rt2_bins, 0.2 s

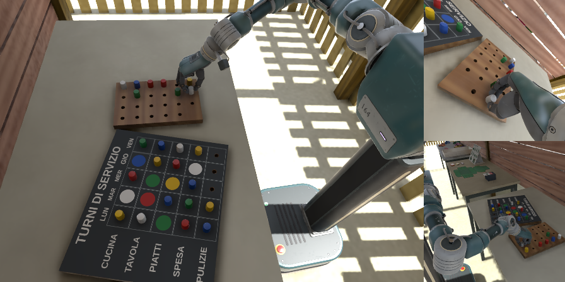R 476 -359 46, -1 0 -100, 100 -5 -1, 13, tips 15 33 124, 24 61 125, 7 60 125, -10 41 58, -21 40 53. Base. Camera 574 315 715, -16 -55 -82, -98 18 7

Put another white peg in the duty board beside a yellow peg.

0 128 128 138 128 128 128 255 128 128 128 128 128 128 128 128 128 128 128 128 128 128 128 128 128 128
